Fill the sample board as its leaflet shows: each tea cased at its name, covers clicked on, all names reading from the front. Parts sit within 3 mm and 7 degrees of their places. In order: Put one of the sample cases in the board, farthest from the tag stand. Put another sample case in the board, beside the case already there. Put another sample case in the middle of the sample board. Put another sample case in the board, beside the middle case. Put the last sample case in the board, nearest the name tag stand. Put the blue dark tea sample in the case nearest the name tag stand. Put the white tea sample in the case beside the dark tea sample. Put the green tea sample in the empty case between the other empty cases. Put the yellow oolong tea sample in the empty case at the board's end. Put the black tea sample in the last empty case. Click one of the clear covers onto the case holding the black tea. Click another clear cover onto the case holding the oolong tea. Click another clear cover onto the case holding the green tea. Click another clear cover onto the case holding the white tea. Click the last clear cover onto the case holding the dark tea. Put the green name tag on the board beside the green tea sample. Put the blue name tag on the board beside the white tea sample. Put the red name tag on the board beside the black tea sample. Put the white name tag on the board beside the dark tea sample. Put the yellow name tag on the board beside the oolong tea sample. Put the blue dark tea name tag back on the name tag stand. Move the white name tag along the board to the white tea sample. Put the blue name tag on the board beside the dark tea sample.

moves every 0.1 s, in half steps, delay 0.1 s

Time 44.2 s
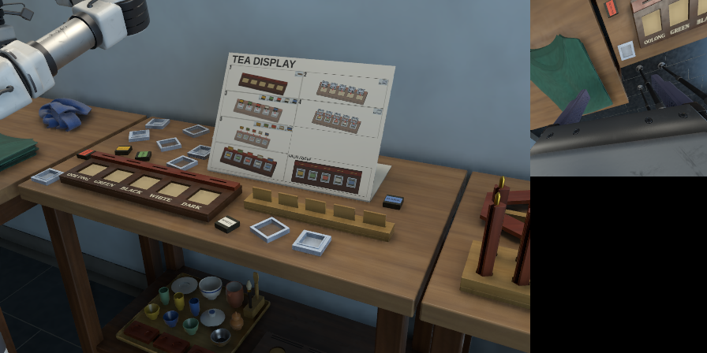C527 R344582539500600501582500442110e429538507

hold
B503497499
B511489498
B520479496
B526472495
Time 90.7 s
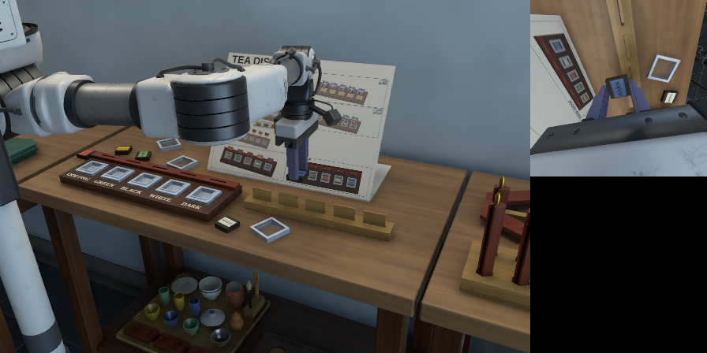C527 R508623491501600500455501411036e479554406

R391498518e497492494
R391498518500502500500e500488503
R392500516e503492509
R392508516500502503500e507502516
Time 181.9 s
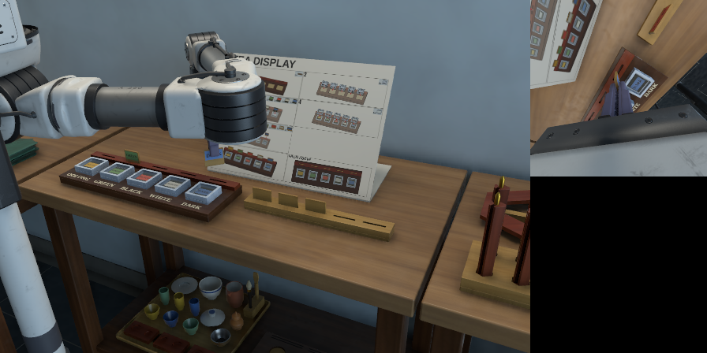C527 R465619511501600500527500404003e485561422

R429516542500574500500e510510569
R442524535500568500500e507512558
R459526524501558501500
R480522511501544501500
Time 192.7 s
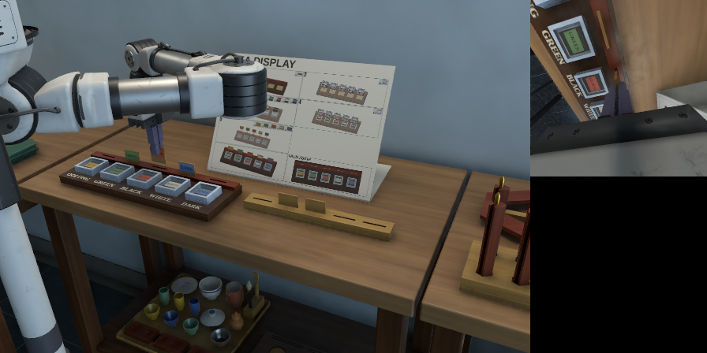C527 R429626531500600500548500588003e485566459

hold
R500500500
R500506500
R497514500
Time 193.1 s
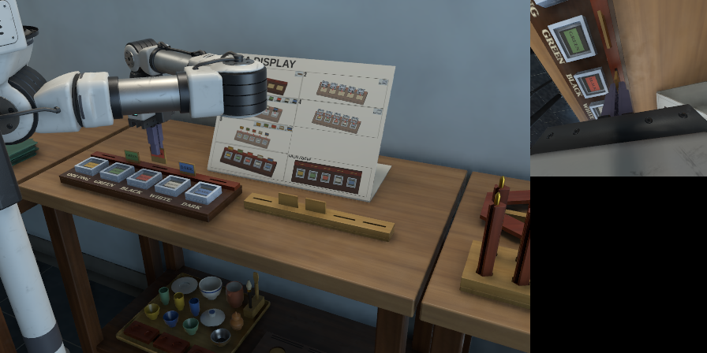C527 R428626531500600500547500588003e485565459

R497520500
R500518500
R500516500
R500516500
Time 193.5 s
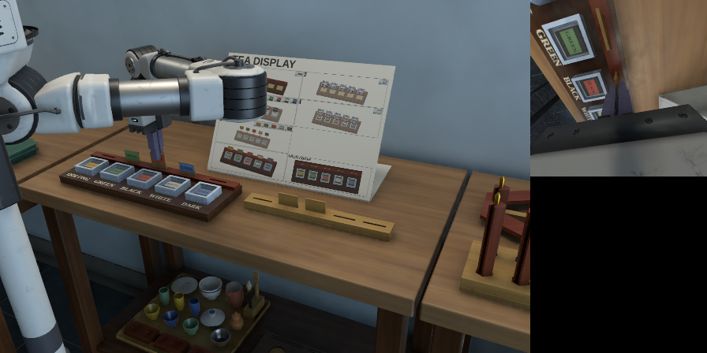C527 R428629531500600500547500588003e485567460

R500512500
R500506500
hold
hold
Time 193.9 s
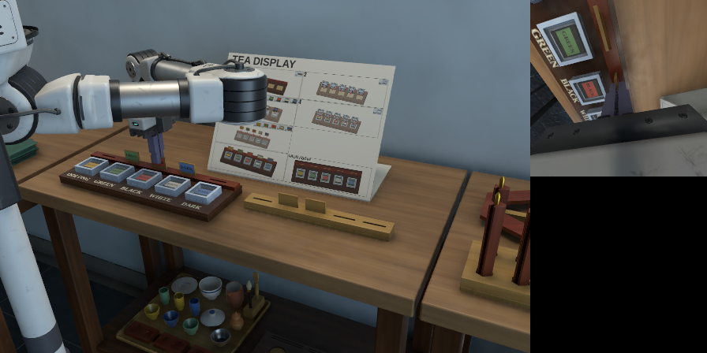C527 R428631531500600500547500588003e485569460

R500502500500500500513
hold
hold
hold
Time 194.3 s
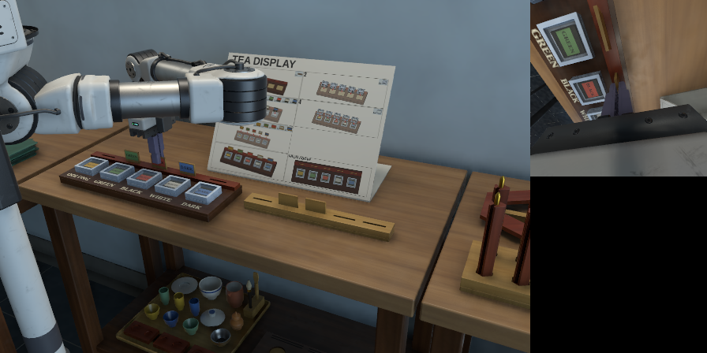C527 R428631531500600501547500588003e485569459

hold
hold
R500482500
R500450500
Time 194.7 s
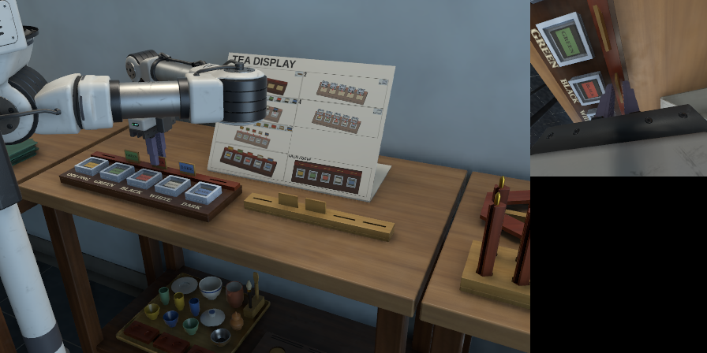C527 R428632531500600501547500588016e485569459

R513436493500490500500
R537446478500472500500
R560464461500456500500e510476428
R575480451500450500500e509484410
